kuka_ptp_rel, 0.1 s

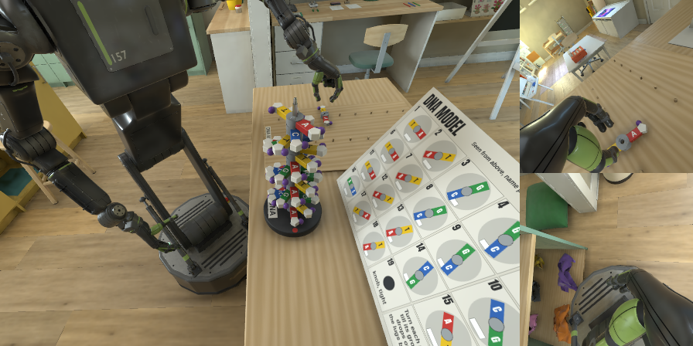R joints -34 18 -16 75 69 -20 39, 120 -144 546, 10 87 -48, 43 -47 -77, 96, tips 15 -12 123, 21 106 124, 4 106 125, -13 107 122, -28 104 102. L joints 96 111 -127 128 28 -50 83, 302 476 885, 6 -7 -100, -80 -61 -1, 29, tips 15 -25 124, 23 -69 125, 7 -69 125, -10 -40 66, -22 -39 60. Torso joints 462. Base. Camera 713 -194 1307, -54 45 -71, 69 71 -8

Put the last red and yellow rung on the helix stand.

L: PTP_REL {A1 -1.34, A2 -0.53, A3 -0.24, A4 -0.81, A5 -1.57, A6 0.11, A7 2.79}
